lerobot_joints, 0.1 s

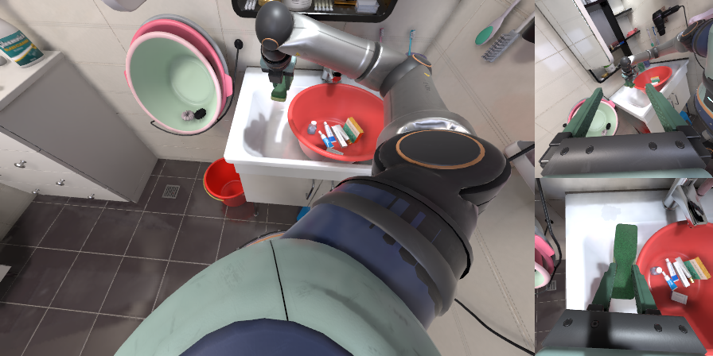R joints 64 64 -54 115 -129 110 91, 459 -407 199, 32 -45 -84, -82 -57 0, 28. L joints 38 33 9 130 -68 78 -34, 330 108 434, 14 -99 -7, -91 -11 -39, 80. Torso joints 262. Camera 91 -42 540, 37 -31 -87, -64 -77 0
{"right_j1.pos": 64.4, "right_j2.pos": 64.2, "right_j3.pos": -53.8, "right_j4.pos": 114.8, "right_j5.pos": -129.5, "right_j6.pos": 109.5, "right_j7.pos": 90.5, "right_grip.pos": 35, "left_j1.pos": 38.1, "left_j2.pos": 32.9, "left_j3.pos": 8.8, "left_j4.pos": 130.1, "left_j5.pos": -68.2, "left_j6.pos": 77.6, "left_j7.pos": -34.0, "left_grip.pos": 100, "t1.pos": 262.4}

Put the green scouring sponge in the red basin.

{"right_j1.pos": 63.6, "right_j2.pos": 70.5, "right_j3.pos": -53.9, "right_j4.pos": 120.3, "right_j5.pos": -125.0, "right_j6.pos": 112.9, "right_j7.pos": 101.3, "right_grip.pos": 34, "left_j1.pos": 37.9, "left_j2.pos": 32.8, "left_j3.pos": 8.9, "left_j4.pos": 130.2, "left_j5.pos": -68.3, "left_j6.pos": 77.6, "left_j7.pos": -34.1, "left_grip.pos": 100, "t1.pos": 262.9}
